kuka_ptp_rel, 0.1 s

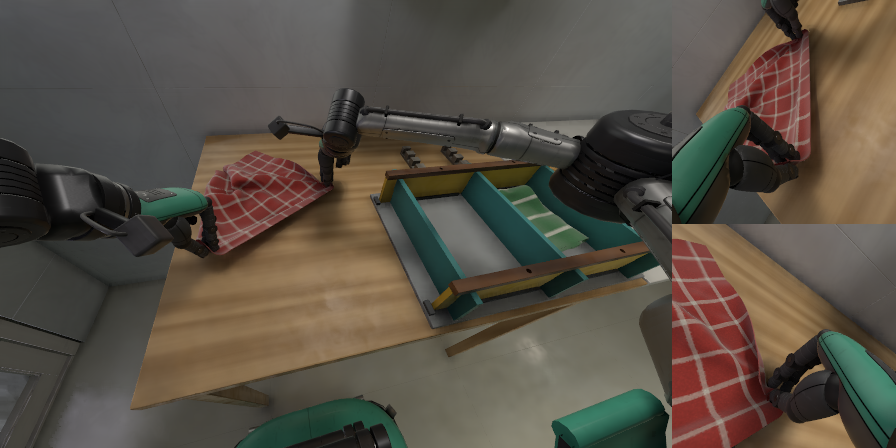R joints 108 40 -96 98 54 -74 76, 638 -124 806, 1 -1 -100, 98 -18 1, 0, tips 16 36 124, 24 49 125, 6 49 124, -10 42 56, -22 42 51. L joints 131 65 -114 136 69 -54 47, 461 118 834, -1 0 -100, -86 51 1, 0, tips 15 -37 126, 25 -51 126, 6 -52 126, -10 -43 56, -22 -42 51. Torso joints 125. Base. Head -14 33. Camera 211 -21 1152, 62 -20 -76, -23 -97 7

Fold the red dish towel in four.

R: GRIP(28.5)
R: SET_thumb({thumb_x -0.9, thumb_y -6.6, thumb_z 0.8})
R: SET_index({index_x -1.0, index_y 6.0, index_z 0.2})
R: SET_middle({middle_x 0.0, middle_y 7.1, middle_z 0.1})
R: SET_ring({ring_x 0.0, ring_y -1.3, ring_z 4.4})
R: SET_little({little_x -0.1, little_y -1.0, little_z 2.2})
L: GRIP(0.6)
